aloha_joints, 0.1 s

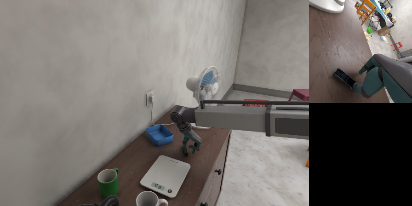R joints -43 78 257 -12 -101 138, 558 420 25, -9 21 -97, -14 -97 -20, 12, tips 14 25 122, 15 69 123, 6 37 87, -9 31 79, -18 32 70. Torso joints 702. Camera -222 799 689, 89 -21 -41, -24 -97 -1
[-0.743, 1.354, 0.257, -0.201, -1.765, 2.407, 0.13, 0.014, 0.025, 0.122, 0.015, 0.069, 0.123, 0.006, 0.037, 0.087, -0.009, 0.031, 0.079, -0.018, 0.032, 0.070, 0.702]

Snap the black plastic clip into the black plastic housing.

[-0.757, 1.372, 0.265, -0.212, -1.808, 2.414, 0.12, 0.018, 0.027, 0.123, 0.015, 0.070, 0.123, 0.006, 0.037, 0.087, -0.009, 0.031, 0.078, -0.018, 0.032, 0.070, 0.701]
